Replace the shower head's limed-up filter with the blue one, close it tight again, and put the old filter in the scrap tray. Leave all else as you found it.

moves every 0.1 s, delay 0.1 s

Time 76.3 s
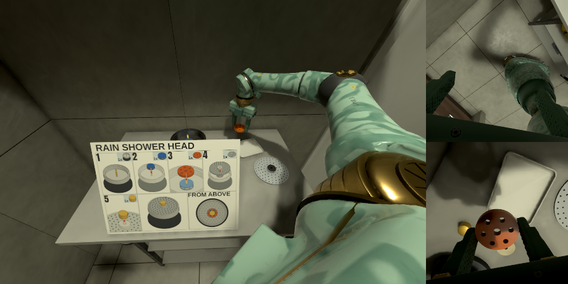C542 R528608394500600500580500440055e577539341 L382552219500600501575499566110e414484156 E459542

R449489485
R448490486
R448490486
R449491485500500500500
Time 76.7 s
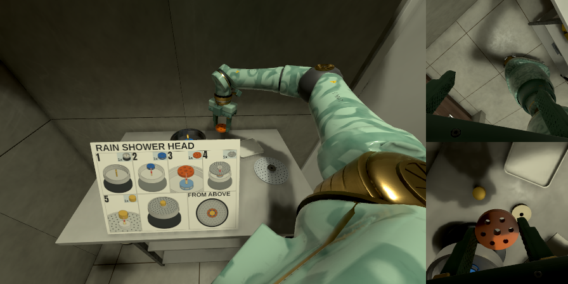C542 R503603388500600500580500440055e562537346 L382552219500600501575499566110e414484156 E459542

R448492485
R448494486
R449496486
R455499488
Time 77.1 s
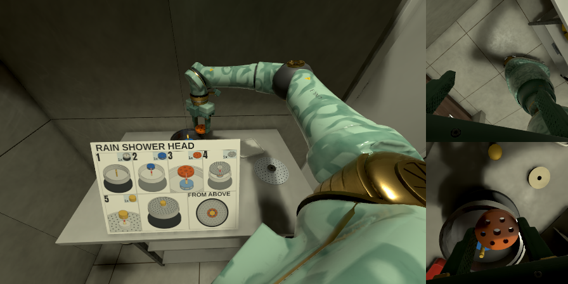C542 R483601382500600500580500440055e549536348 L382552219500600501575499566110e414484156 E459542

R466503491
R479505494
R492503497
hold
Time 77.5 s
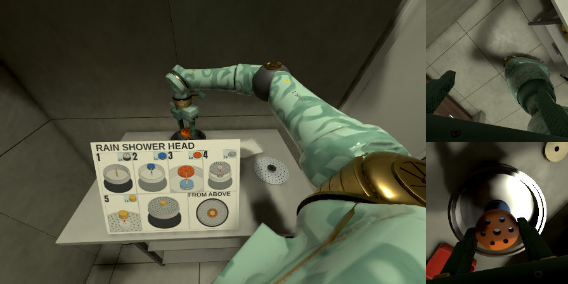C542 R470602379500600500580500440055e535537347 L382552219500600501575499566110e415484156 E459542

hold
hold
R500501499
R500502499
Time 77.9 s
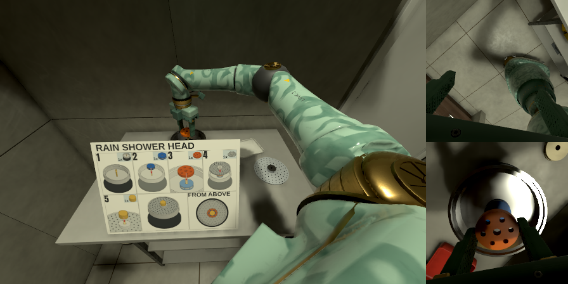C542 R470603379500600500580500440055e536537347 L382552219500600501575499566110e414484156 E459542

R500504500
R500506500
R501509500
R501511500
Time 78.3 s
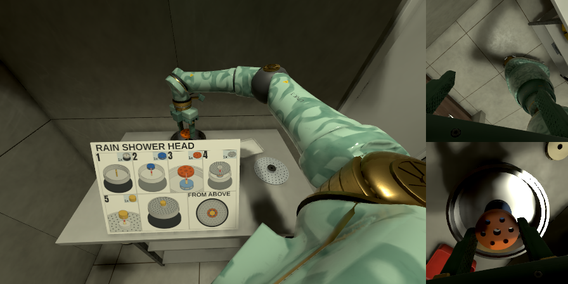C542 R470605379500600500580500440055e535538348 L382552219500600501575499566110e414484156 E459542

R501515500
R499512500
R500506499
hold
